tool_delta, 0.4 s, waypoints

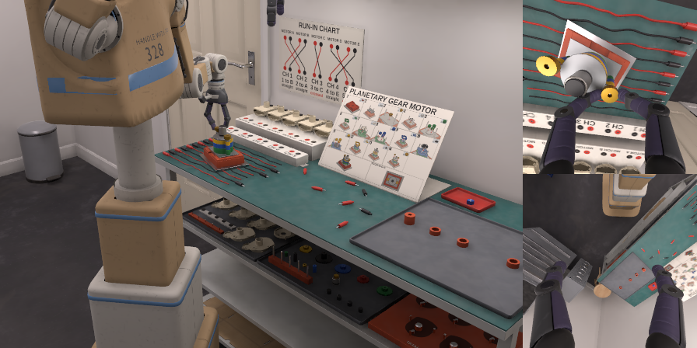R 28 170 1196, 0 100 0, 14 0 99, 126, tips 0 -74 146, 0 74 147. L -165 690 2013, 0 100 0, -81 0 58, 20, tips 0 19 146, 0 -18 146. Base. Camera 809, 0 40 92, 100 1 0

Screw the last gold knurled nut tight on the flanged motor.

R500500500 L500500501500500468507t500505500i500496500 B500500500
